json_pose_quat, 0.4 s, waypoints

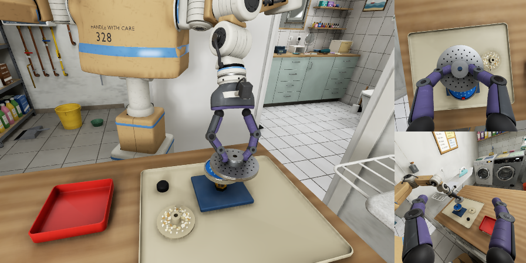R 365 -10 508, 42 88 -20, 83 -47 -31, 126, tips 0 -74 146, 0 74 147. L 477 434 159, 42 15 -90, 33 -94 0, 29, tips 0 22 146, 0 -23 146. Base. Camera 830 407 398, -87 -13 -47, -17 99 3
{"right": {"position": [0.365, -0.010, 0.508], "rotation": [0.416, -0.715, -0.303, -0.474], "gripper": 0.126, "thumb": [0.000, -0.074, 0.146], "index": [0.000, 0.074, 0.147]}, "left": {"position": [0.477, 0.434, 0.159], "rotation": [0.037, -0.960, -0.165, -0.224], "gripper": 0.029, "thumb": [0.000, 0.022, 0.146], "index": [0.000, -0.023, 0.146]}, "base": [0.000, 0.000, 0.000]}

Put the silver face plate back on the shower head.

{"right": {"rotation": [0.416, -0.715, -0.302, -0.474]}, "left": {"position": [0.427, 0.413, 0.151], "rotation": [0.037, -0.961, -0.165, -0.220], "gripper": 0.014, "thumb": [0.000, 0.007, 0.141], "index": [0.000, -0.001, 0.138]}}
